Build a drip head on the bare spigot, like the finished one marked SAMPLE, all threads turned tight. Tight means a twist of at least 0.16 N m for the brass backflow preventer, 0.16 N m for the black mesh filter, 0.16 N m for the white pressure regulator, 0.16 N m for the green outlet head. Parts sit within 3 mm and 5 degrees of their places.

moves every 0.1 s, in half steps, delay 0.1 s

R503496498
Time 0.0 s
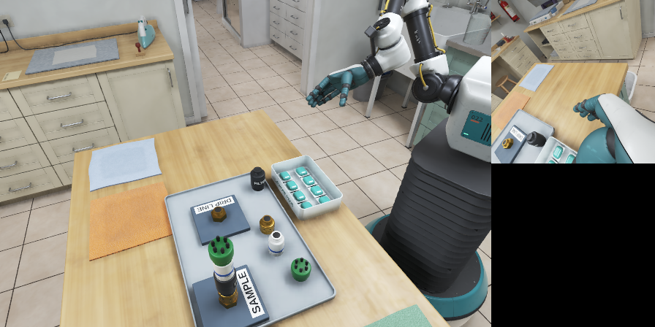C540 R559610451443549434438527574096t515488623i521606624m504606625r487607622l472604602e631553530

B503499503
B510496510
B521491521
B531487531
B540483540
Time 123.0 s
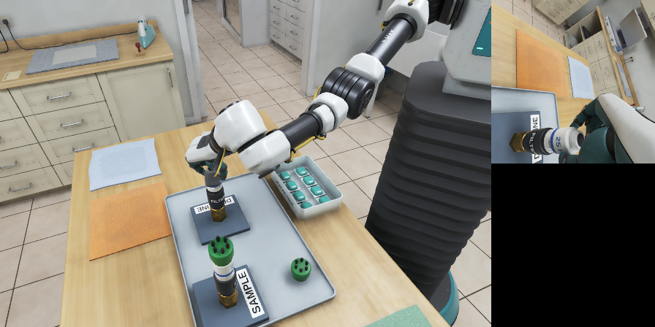C540 R481620386512594532407500537019t514522624i515568625m506545563r490543556l478542551e561584412

R504496499500494500500t500499500i500501500
R504498499500482500500t500497500i500503500
R506496501500468500500t500496500i500504500
R507496503497450499500
R507496503493436500500t500499500m500500501
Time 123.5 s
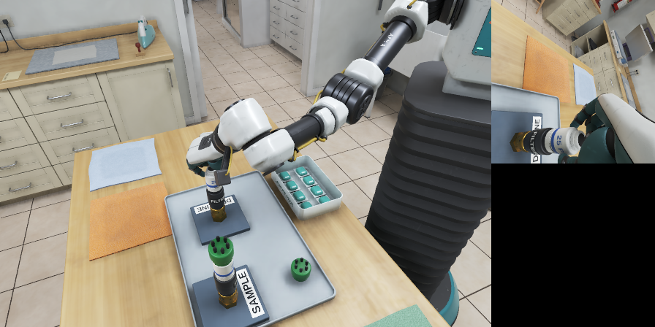C540 R481620386506594533402500518026t514518624i515573625m506545563r490543556l478542551e562592416

R507496503491426501500i500501500m500499505r500500503l500498504
R508496505489414498500i500501500m500498507r500499504l500499503
R506496506487402494500t501501500m500498508r501496505l501498506
R506494506486398493500m500500506r500498505
R505494504485400491500m500501504r500500504l501499504
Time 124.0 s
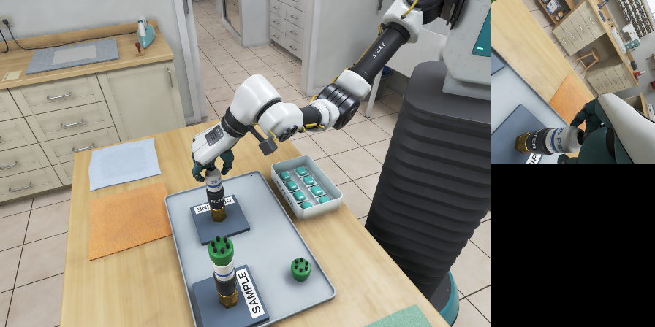C540 R481620386488597521416501446025t515519624i515574625m506543572r490540562l479539557e560606439

R505494504486402485500r500501503
R502494503486406483500r500500502
R501494502490408480500m500500501r500500502l500500501
R499496503492410481500
R498494501495412482500r500500501
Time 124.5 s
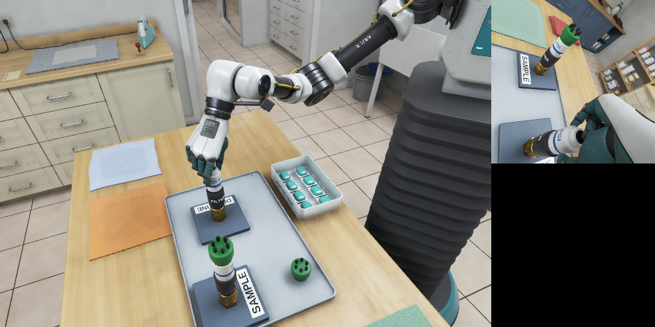C540 R482620386491600503481502402025t515519624i515574625m506544574r490541565l479539559e547596456

R498494501497424485500
R502494499500436488500
R504496499502448492500
R504494499499468496500
R506494501
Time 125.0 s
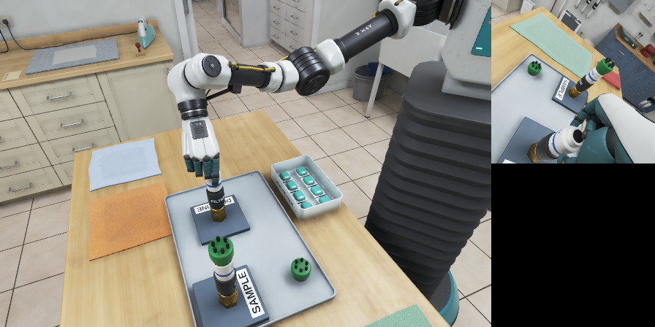C540 R481620386500600500530500404025t515519624i515574625m506544574r490541566l479539560e543584443

hold
R503494505501500502500
R504496502
hold
Rt500502500i500498500
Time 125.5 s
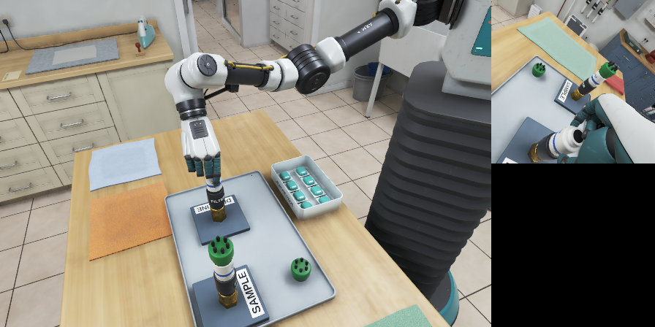C540 R481620386500600500532500405025t515519624i515574625m506544574r490541566l479539560e542581441

Rt500505500i500496500
R506494501500502500500i500496500
R506494501500504500500t500504500i500496500
R504496502500506500500t500499500i500496500
R503496501500512500500t500505499i500496499
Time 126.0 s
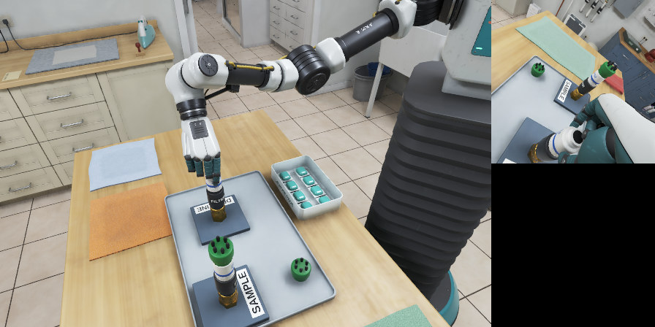C540 R481620386500600500530500405020t515522624i515571625m507544574r490541566l479539560e542582441

R504496502500522500500t501512498i501490498m500500497r500500497l501501498
R504496502500546500500t502520495i502484495
R504496502500570500500m500500497r500500497l501500497
R504496502498590501500t503519495i502482495m500500497r500500497l500500498
R503496501498598501500m500500497l500500498
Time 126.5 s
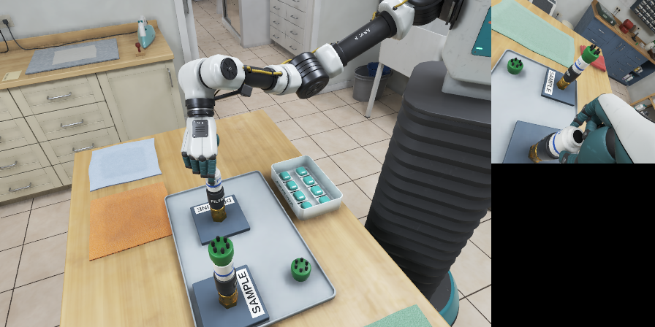C540 R481620386500600501494501400018t514524624i515570625m507544571r490541563l479539557e544590450

R504496499498604501500m500500497r500500497l500500498
R503496498500608500500m500500497r500500497l501501498
R504496499500612500500
R503496501500618500500m500500497r500501497l500501498
R503496501501624502500
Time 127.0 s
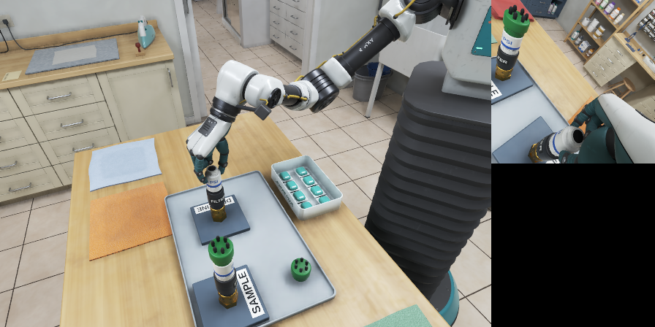C540 R481620386500600500413500451018t515524624i515570625m507544566r490541559l479541554e555604449

R503496501503628501500m500500497l500500498
R504496499503628501500
R503496501502624499500m500501498r499501499l500501498
R503496501502616499500
R503494501503598501500
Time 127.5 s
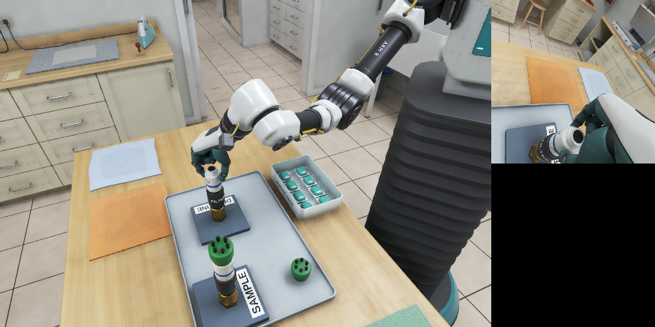C540 R481620386500600499414500550018t515524624i515569625m507545563r490542556l478542551e562597423

R504494499503582501500
R506496501500572500500
R506494501500552500500
R504494502502526499500
hold
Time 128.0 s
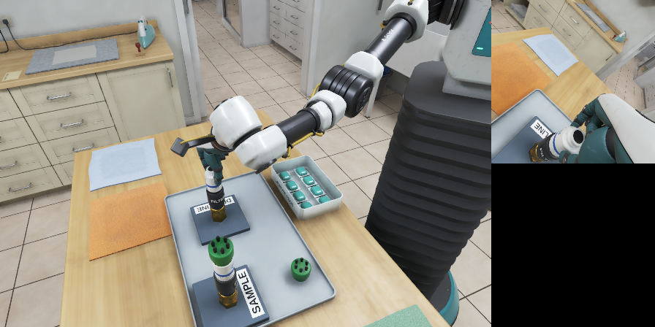C540 R481620386499600501450499586018t514524624i515569625m507545562r490542556l478542551e560581411

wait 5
R504492502
hold
hold
R504494502498498501500t503517496i503484496r500501499
R504494502498494501500t501508499i501493499
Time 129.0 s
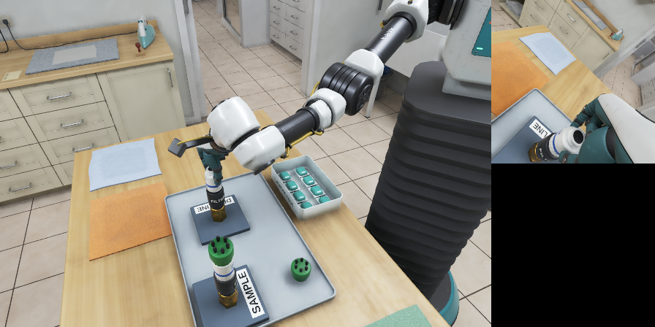C540 R481620386500600501449499586018t514524624i515569625m507545562r490542556l478542551e560581411

R504494502500482500500t500499500i500501500r500499500
R504494502500468500500t499497500i499502500r500499501
R503494501500444500500t500497500i500503500
R503496501500424500500t499498500
R504498502500406500500
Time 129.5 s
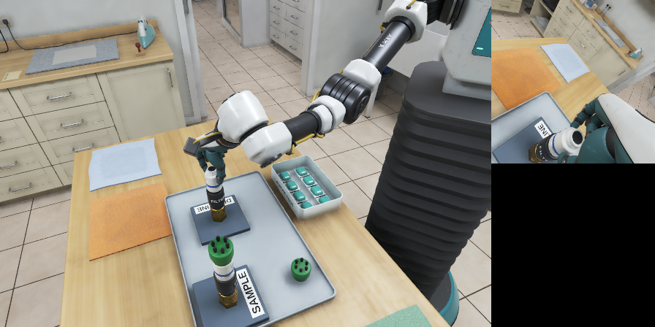C540 R481619386500600500428500569023t515520624i515572625m507545562r490542556l478542551e561589416

R504498502499392498500t500499500m500499503r500499502l500499501
R504496502499382498500i500501500m500499507r500499504l500499503
R503496501500376500500m500498507l501497504
R504496499500378500500i500501500m500499507r500499506l501499505
R503496498500376500500m500500505
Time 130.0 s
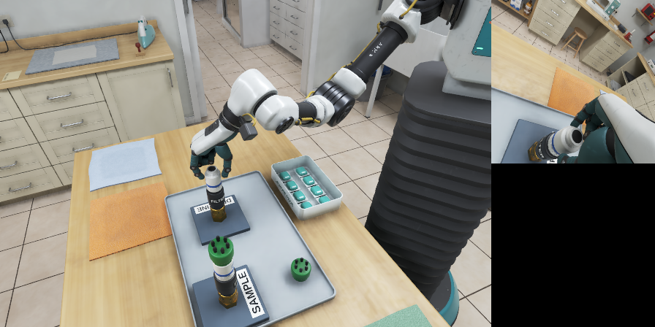C540 R481620386500600501402500482024t514519624i515574625m507543569r490541560l478539554e560605438

R503494498499378498500r500500504l500500502
R503496501499382498500m500501502r500500502l500500502
R503496501497386499500r500500502
R503496501496394498500l500500502
R502494499498400497500
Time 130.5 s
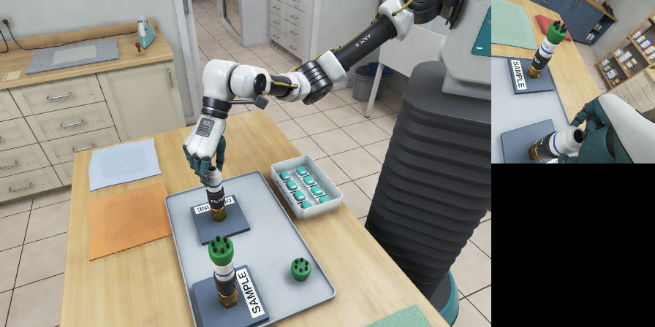C540 R482620386499600501463501407025t514519624i515574625m507544574r490540566l478539558e549598456

R502494499499408498500
R503494498499418498500
R507494500500444500500
R507494500500474500500
hold
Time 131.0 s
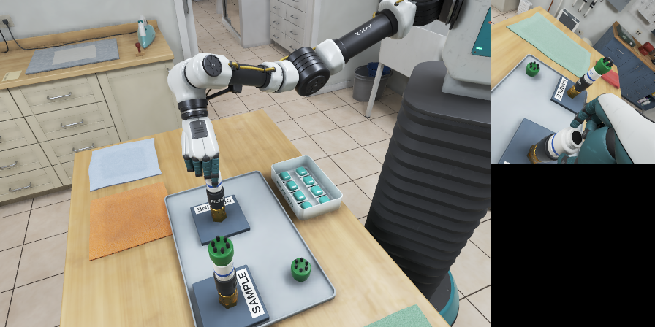C540 R481620385500600500526500403025t514519624i515574625m507544574r490540566l478539559e543584444

hold
hold
hold
hold
R503498501
hold
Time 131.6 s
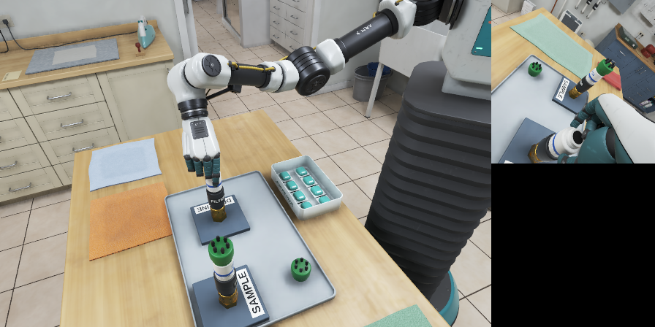C540 R482620386500600501526501404025t514519624i515574625m507544574r490540566l478539559e543583443

hold
hold
Rt500505500i500495500
R504496502500502500500
R504496502500504500500t500505500i500495500
R506496501500506500500t500501500i500499500
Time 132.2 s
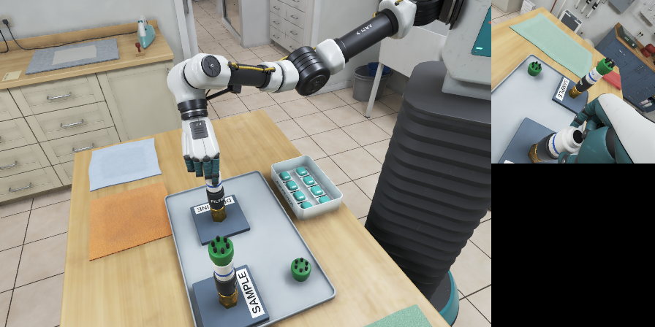C540 R481620386500600501526501403021t514522625i515571625m507544574r490540566l478539559e542583443

R506496501498514501500t501507499i501493499r500500499
R504496502498528501500t502514497i502486497m500500497r500500497l501500498
R504496502500556500500t503520495i503482495
R504496502500582500500m500500497r500500497l501501497
R506496501500598500500t503520495i502481495m500500497r500500497
